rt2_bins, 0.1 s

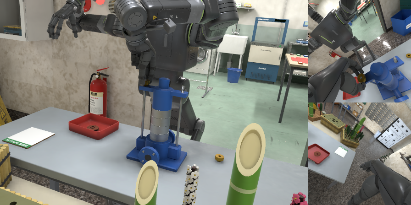R 292 -341 323, 0 0 -100, 100 0 0, 96, tips 15 -12 123, 21 106 124, 4 106 125, -13 107 122, -28 104 102. L 473 186 252, 0 0 -100, 98 21 0, 24, tips 14 -27 125, 25 -65 125, 7 -66 125, -10 -43 56, -22 -42 51. Base. Camera 1184 612 455, -83 -45 -31, -50 86 7

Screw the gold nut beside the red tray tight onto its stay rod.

0 128 128 128 128 128 128 0 128 128 128 128 128 128 128 128 128 128 128 128 128 128 128 128 128 129 128 128 169 177 128 129 128 128 128 128 128 127 128 128 128 128 128 128 128 128 128 128
